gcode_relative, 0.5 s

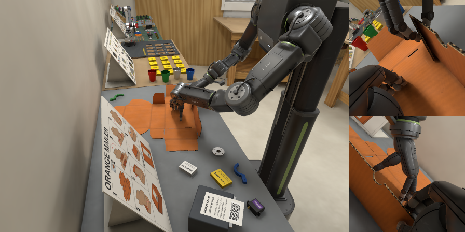R 400 -64 853, 20 6 -98, 94 27 21, 6, tips 14 35 100, 18 55 104, 4 52 103, -10 56 103, -24 57 92. L 482 12 814, 2 0 -100, -14 99 0, 81, tips 13 10 103, 18 -89 104, 3 -90 105, -11 -90 102, -24 -88 86. Base. Camera 496 975 1463, 1 -82 -57, -100 -1 -1

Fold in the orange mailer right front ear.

T1 G91 G1 X1.8 Y1.9 Z0.4 A0.0 B0.0 C0.0 S0.0
T1 M100 (thumb) -0.2 3.9 -0.8
T1 M100 (index) 0.3 -3.2 -0.3
T1 M100 (middle) 0.0 -3.5 -0.9
T1 M100 (ring) 0.0 -3.4 0.0
T1 M100 (little) 0.3 -3.0 0.0
T2 G91 G1 X0.0 Y-0.4 Z0.0
